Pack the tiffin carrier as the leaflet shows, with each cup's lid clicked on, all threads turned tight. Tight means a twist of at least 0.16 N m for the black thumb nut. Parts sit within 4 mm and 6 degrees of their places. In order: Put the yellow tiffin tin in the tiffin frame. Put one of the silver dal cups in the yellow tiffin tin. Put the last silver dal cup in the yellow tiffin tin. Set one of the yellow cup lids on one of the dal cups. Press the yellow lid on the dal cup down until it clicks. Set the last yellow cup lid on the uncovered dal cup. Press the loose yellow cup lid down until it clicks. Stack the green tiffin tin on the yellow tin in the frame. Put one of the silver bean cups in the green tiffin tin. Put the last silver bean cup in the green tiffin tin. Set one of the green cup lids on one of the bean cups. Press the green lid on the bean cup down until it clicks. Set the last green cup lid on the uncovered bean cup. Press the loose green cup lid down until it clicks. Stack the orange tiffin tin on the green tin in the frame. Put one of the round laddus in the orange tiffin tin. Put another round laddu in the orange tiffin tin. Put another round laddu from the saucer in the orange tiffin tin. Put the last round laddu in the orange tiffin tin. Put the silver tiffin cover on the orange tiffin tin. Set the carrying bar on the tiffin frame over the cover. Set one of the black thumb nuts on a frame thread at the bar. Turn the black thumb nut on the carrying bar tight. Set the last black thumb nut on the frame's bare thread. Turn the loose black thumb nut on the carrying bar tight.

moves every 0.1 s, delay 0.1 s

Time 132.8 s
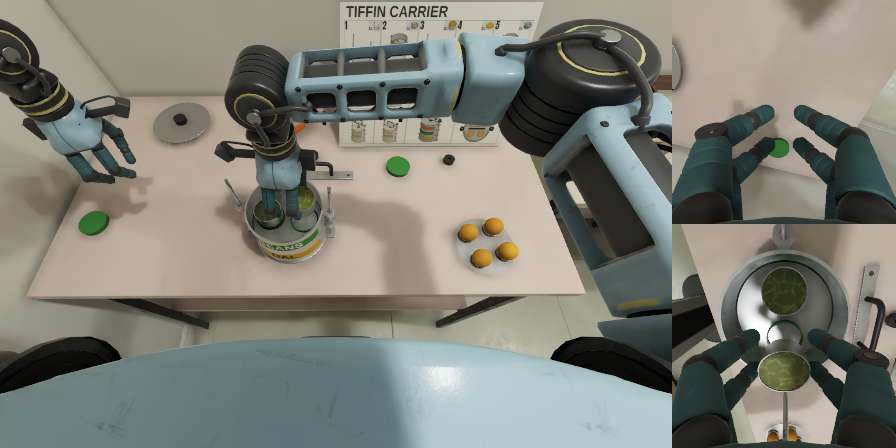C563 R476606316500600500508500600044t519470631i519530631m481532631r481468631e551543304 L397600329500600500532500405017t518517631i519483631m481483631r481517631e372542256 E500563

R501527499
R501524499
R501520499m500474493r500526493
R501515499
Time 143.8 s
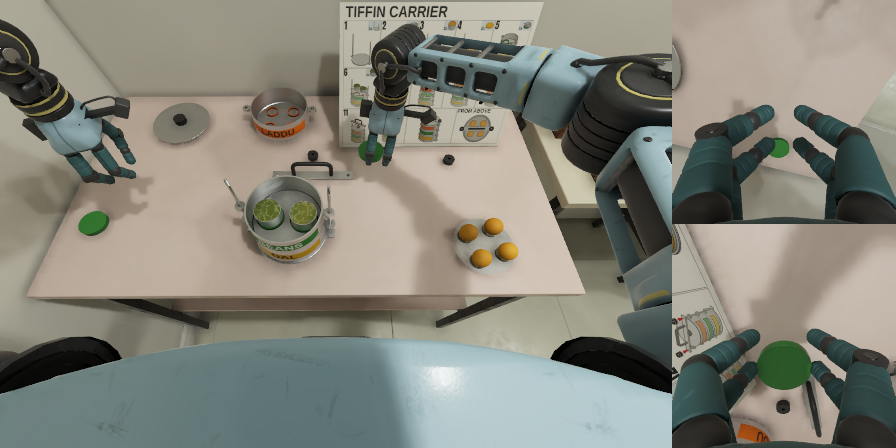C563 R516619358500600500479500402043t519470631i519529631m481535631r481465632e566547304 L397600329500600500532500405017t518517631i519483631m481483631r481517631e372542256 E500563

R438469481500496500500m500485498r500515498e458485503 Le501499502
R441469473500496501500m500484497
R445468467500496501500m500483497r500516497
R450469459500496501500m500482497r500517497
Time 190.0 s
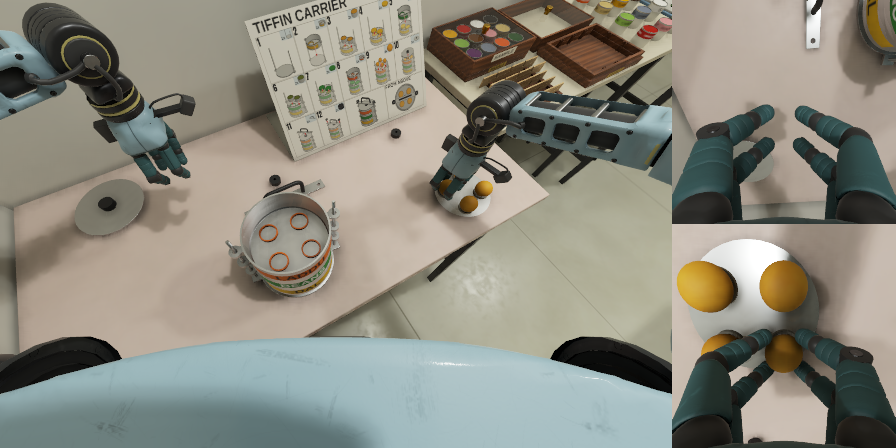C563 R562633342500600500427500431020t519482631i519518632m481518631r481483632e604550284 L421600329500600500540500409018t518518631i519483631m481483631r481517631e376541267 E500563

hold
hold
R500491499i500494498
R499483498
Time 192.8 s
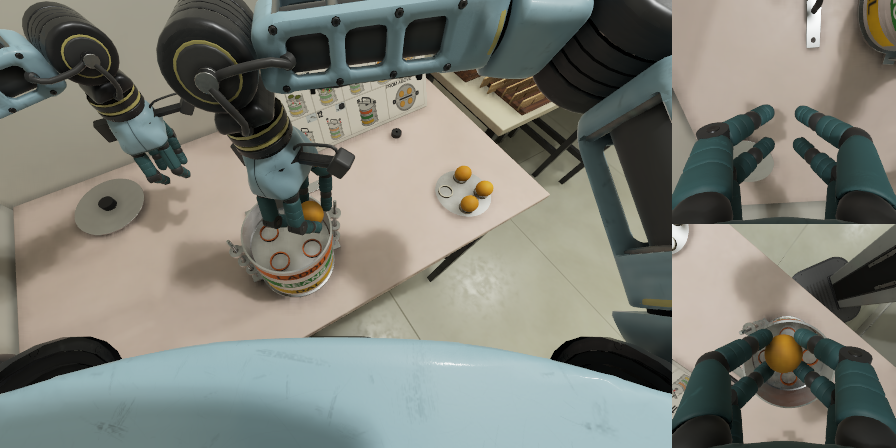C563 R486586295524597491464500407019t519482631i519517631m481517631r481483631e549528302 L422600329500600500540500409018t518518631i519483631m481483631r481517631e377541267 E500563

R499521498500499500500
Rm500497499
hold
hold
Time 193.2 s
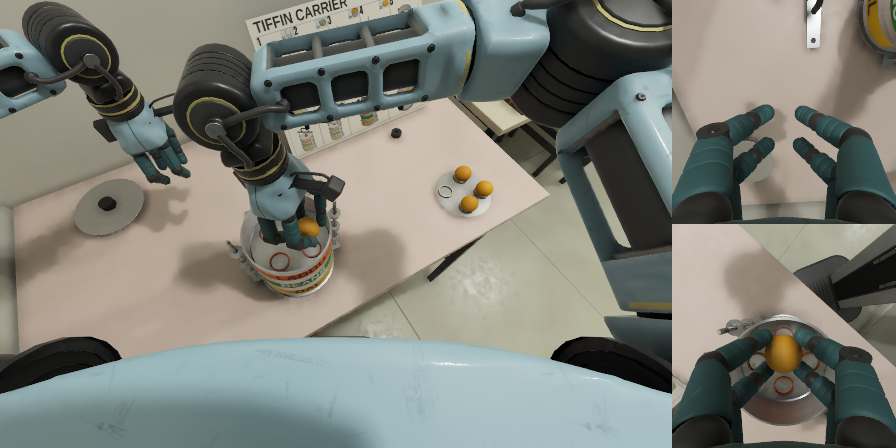C563 R485593295525596491465500406019t519482631i519517631m481517631r481483631e547531303 L422600329500600500540500409018t518518631i519483631m481483631r481517631e377541267 E500563

hold
hold
hold
R502499499
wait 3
R501506499500501500500
R501513499
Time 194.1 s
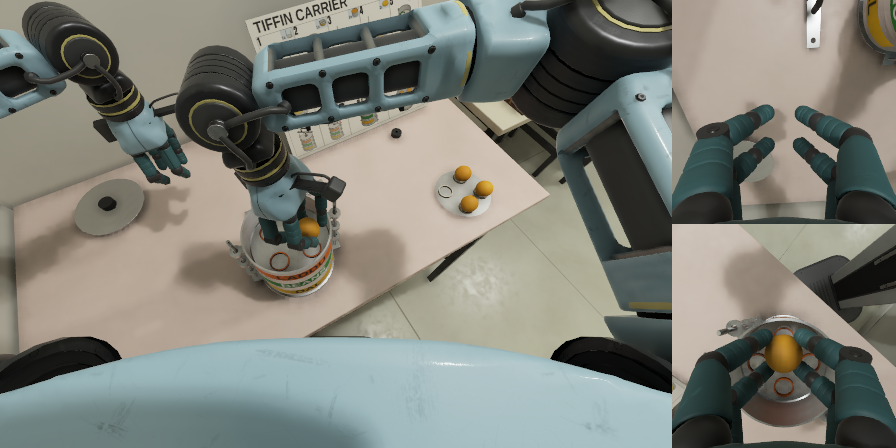C563 R485593295524597491465500406019t519482631i519517631m481517631r481483631e548531303 L422600329500600500540500409018t518518631i519483631m481483631r481517631e377541267 E500563

R501522499
R501527499
R501528499
R501525499
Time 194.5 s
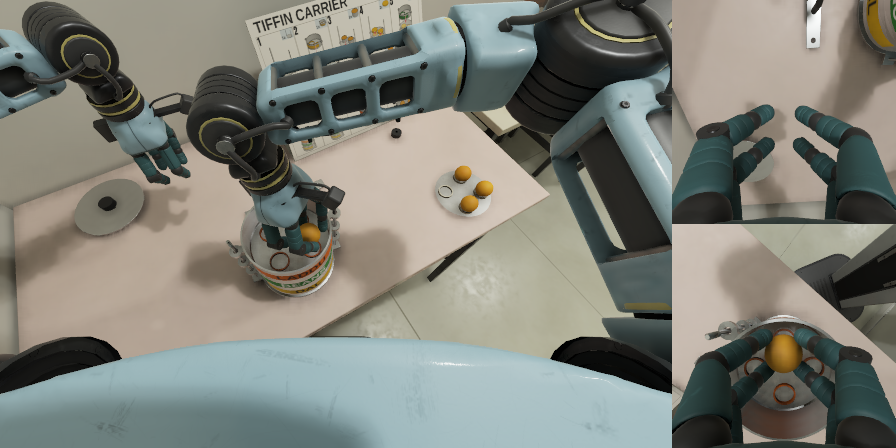C563 R485600295525596490464500407019t519482631i519517631m481517631r481483631e547534303 L422600329500600500540500409018t518518631i519483631m481483631r481517631e377541267 E500563

R501520499
R501515498
R501509499
Rt500502499i500496498m500498499r500503499
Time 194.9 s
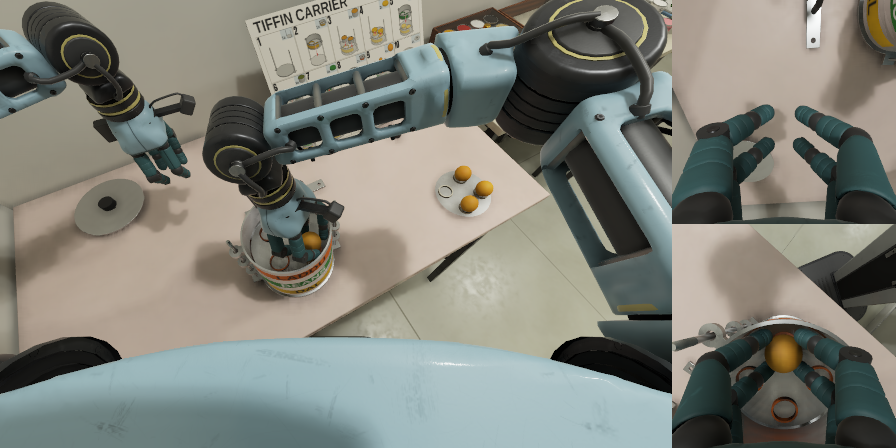C563 R485607295525596490464500407019t519482631i519517631m481517631r481483631e546537303 L422600329500600500540500409018t518518631i519483631m481483631r481517631e377541267 E500563

R501501499t500501500i500499500m500499500r500501500
Rt500499500i500501500m500501500r500499500
Rt500497500i500503500m500503500r500497500
Rt500496500i500503500m500504500r500496500
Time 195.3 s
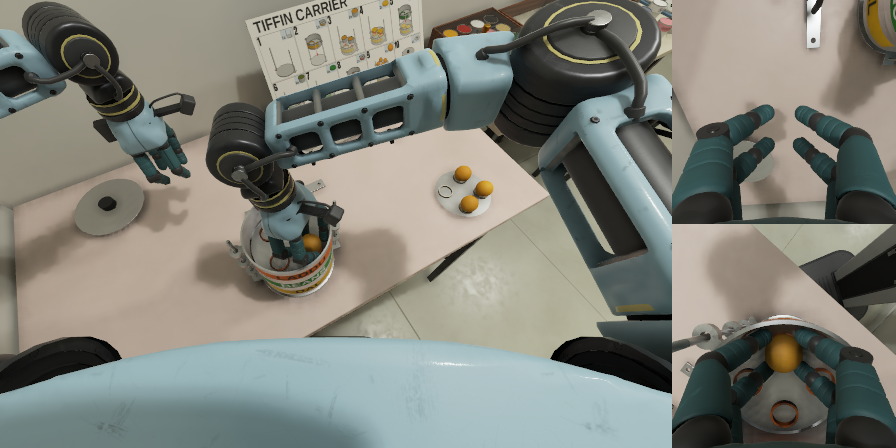C563 R485607295525596491464500407021t519481631i519518632m481518631r481482631e546537304 L422600329500600500540500409018t518518631i519483631m481483631r481517631e377541267 E500563

Rm500503500
Rt500499500i500503500
hold
hold
Rm500501500
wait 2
R501491499
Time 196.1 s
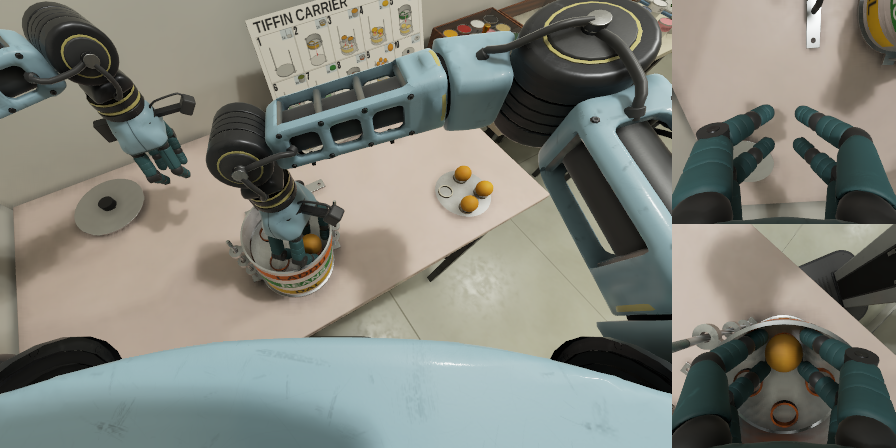C563 R485607295524596491464500407028t519478631i519523632m481522631r481478631e546537304 L422600329500600500540500409018t518518631i519483631m481483631r481517631e377541267 E500563

R501480499t500498500i500502500m500502500r500497500
R501464499500500501500
R503452500500498501500t500498500m500502500
R508442502500495502500
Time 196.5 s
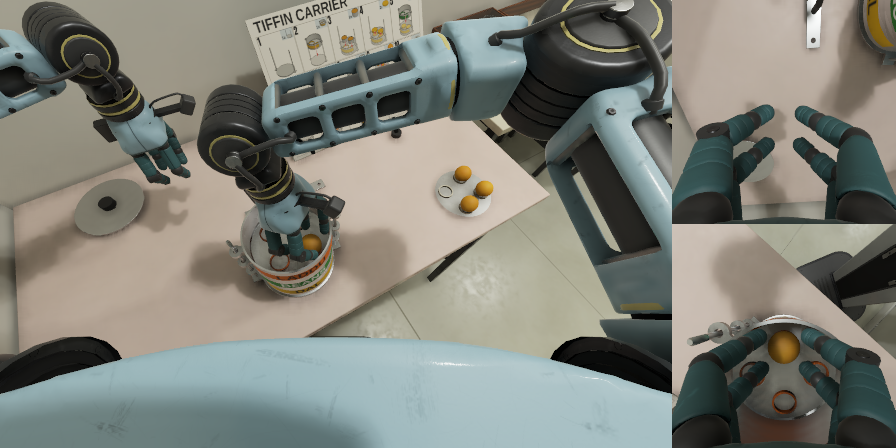C563 R485598295524597491465500406032t519476631i519524632m481524631r481476631e548533303 L422600329500600500540499409018t518518631i519483631m481483631r481517631e377541267 E500563

R516440504499492503500
R526448508499490504500
R537460513499490504500
R549478518499488504500
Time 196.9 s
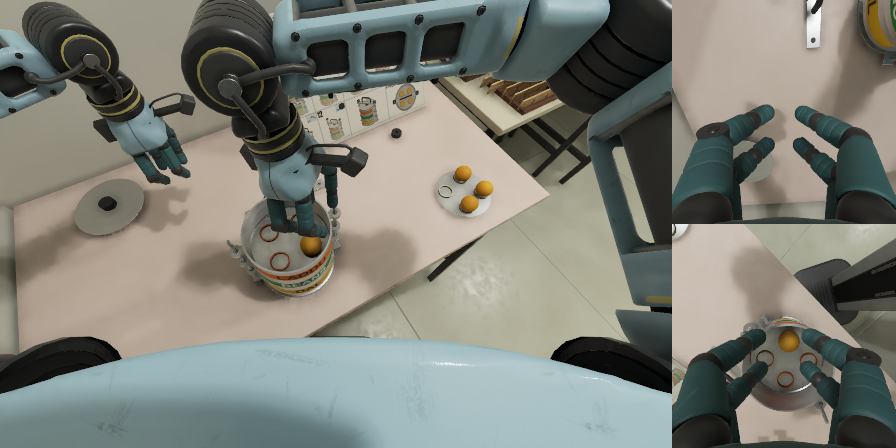C563 R492581298520598492474498404033t519476631i519524632m481524631r481475631e557526302 L422600329500600500540499409018t518518631i519483631m481483631r481517631e377541267 E500563

R558493522498486504500
R563509524498484505500
R565520525499483505500
R565527524499482506500
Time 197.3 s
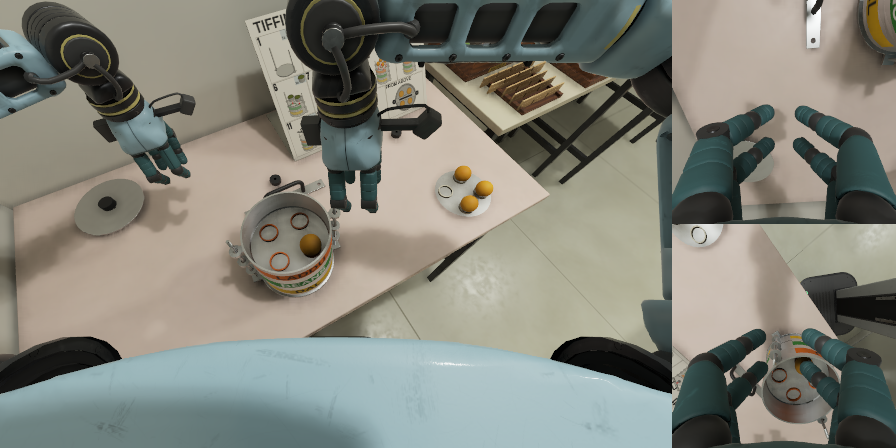C563 R510581305515599494490495401033t519476631i519524632m481524631r481475631e578529299 L422600329500600500540499409018t518518631i519483631m481483631r481517631e377541267 E500563

R565530524500481505500
R565532524500480505500
R564532524500480505500
R564533524501481505500e548517463
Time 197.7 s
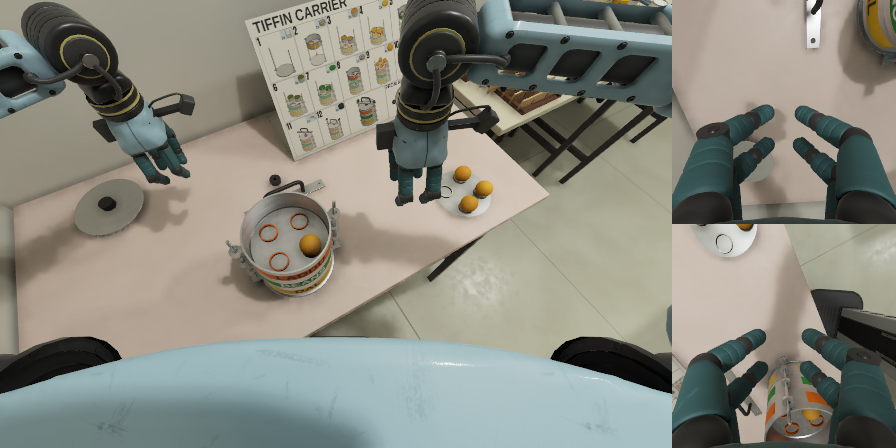C563 R530591314510599496512495401033t519476631i519524632m481524631r481475631e597537290 L421600329500600500540500409018t518518631i519483631m481483631r481517631e376541267 E500563

R564533523501482505500
R564533523501482505500
R563533523501483505500
R563534524502484504500
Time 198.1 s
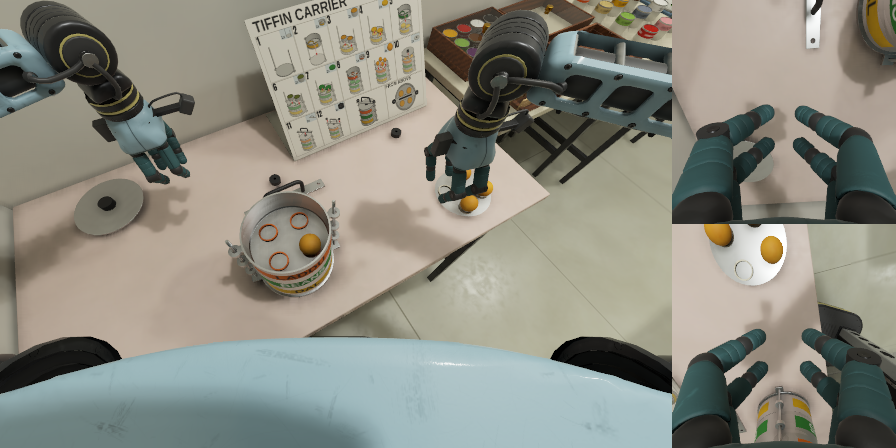C563 R550601322504600497532496405033t519476631i519524632m481524631r481475631e610541278 L421600329500600500540500409018t518518631i519483631m481483631r481517631e376541267 E500563

R561535523502486503500
R555534520502489502500
R546531517502492502500
R531528511502494501500
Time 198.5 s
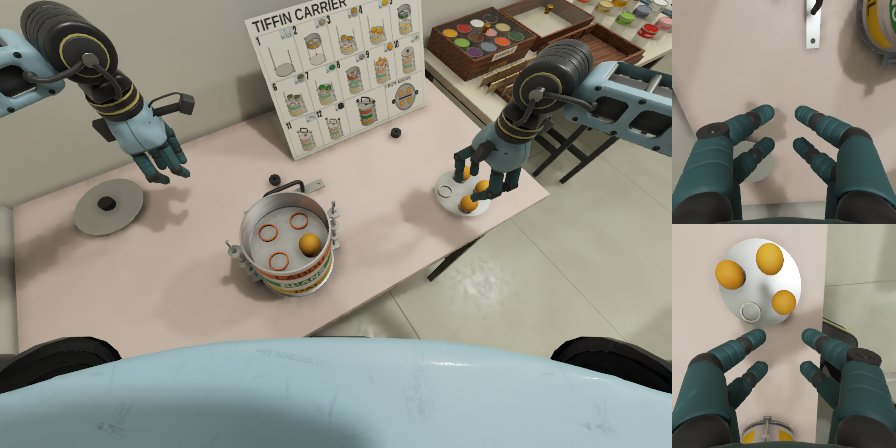C563 R568612329500600499545499411033t519476631i519524632m481524631r481475631e615545270 L421600329500600500540500409018t518518631i519483631m481483631r481517631e376541267 E500563

R518525506
R508517502
R503509500
R501503499
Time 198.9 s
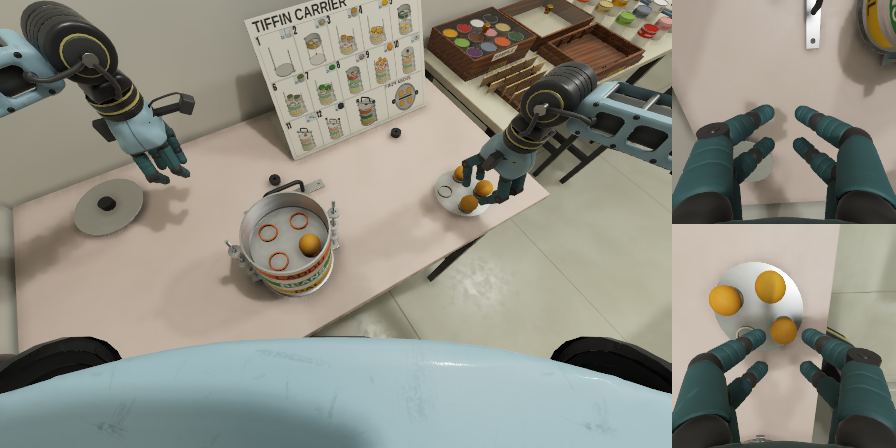C563 R573619331500600500547500412033t519476631i519524632m481524631r481475631e615547269 L421600329500600500540500409018t518518631i519483631m481483631r481517631e376541267 E500563

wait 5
R499500499
hold
hold
R499505499
